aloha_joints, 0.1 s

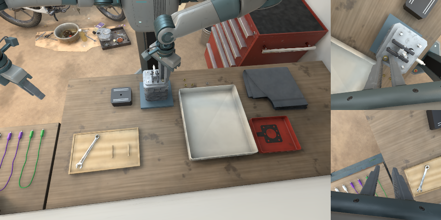R joints 126 67 -115 94 -76 97 -124, 559 -510 226, 0 0 -100, 52 85 0, 33. L joints 118 19 -108 111 -67 74 34, 504 21 184, 0 0 -100, -78 -63 0, 18. Torso joints 671. Base. Camera 973 -44 813, -43 7 -90, 12 99 2
[2.066, 0.324, -1.877, 1.939, -1.173, 1.292, 0.597, 0.14, 2.194, 1.161, -2.013, 1.640, -1.331, 1.689, -2.156, 0.26, 0.671, 0.000, 0.000, 0.000]

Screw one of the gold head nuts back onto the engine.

[2.103, 0.309, -1.921, 1.938, -1.142, 1.251, 0.913, 0.14, 2.194, 1.160, -2.013, 1.639, -1.331, 1.690, -2.156, 0.26, 0.670, 0.000, 0.000, 0.000]
